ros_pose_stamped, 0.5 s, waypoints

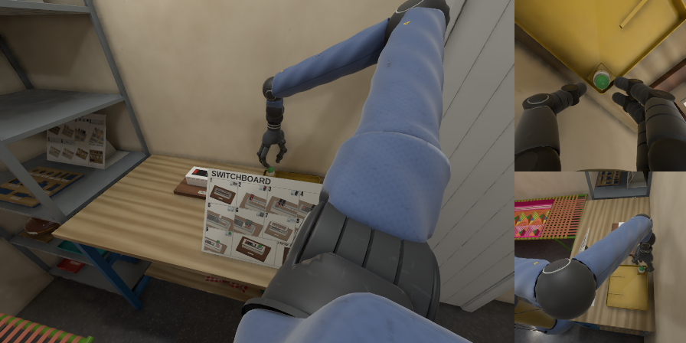R 483 -822 105, 1 0 -100, 51 86 0, 45, tips 0 -35 176, 15 33 178, -15 33 178. Head -58 36. Camera 100 -84 648, 43 -68 -59, -84 -54 0
pose: {position: {x: 0.4829, y: -0.8219, z: 0.1047}, orientation: {x: 0.265, y: 0.964, z: 0.002, w: 0.003}}
gripper: {position: 0.0450}
thumb: {thumb_x: 0.0000, thumb_y: -0.0347, thumb_z: 0.1764}
index: {index_x: 0.0152, index_y: 0.0327, index_z: 0.1782}
middle: {middle_x: -0.0152, middle_y: 0.0330, middle_z: 0.1783}
head: {pan: -1.004, tilt: 0.625}

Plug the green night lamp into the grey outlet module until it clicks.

pose: {position: {x: 0.4848, y: -0.8212, z: 0.0550}, orientation: {x: 0.265, y: 0.964, z: 0.002, w: 0.003}}
gripper: {position: 0.0447}
thumb: {thumb_x: 0.0000, thumb_y: -0.0348, thumb_z: 0.1763}
index: {index_x: 0.0152, index_y: 0.0327, index_z: 0.1781}
middle: {middle_x: -0.0152, middle_y: 0.0326, middle_z: 0.1782}
head: {pan: -1.002, tilt: 0.625}
